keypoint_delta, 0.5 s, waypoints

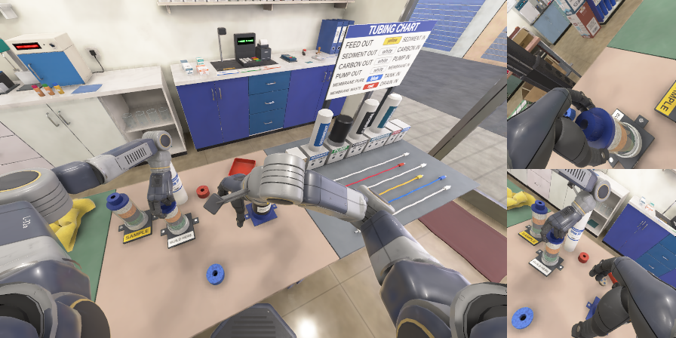R -59 402 242, -16 98 -9, -52 -1 85, 83, tips 15 -2 125, 23 96 125, 6 96 125, -10 40 66, -21 39 60. L -327 545 342, 1 100 0, -4 0 100, 65, tips 16 -7 125, 24 -87 125, 6 -87 125, -10 -42 56, -22 -42 51. Base. Head 0 46. Camera 1593, 0 72 70, 100 0 0

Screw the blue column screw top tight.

R500500500502500496498500504t500500500i500500500m500500500r500500500l500500499 L501500500471500498525499498t500503500i500497500m500497500r500500500l501501501 B500500500
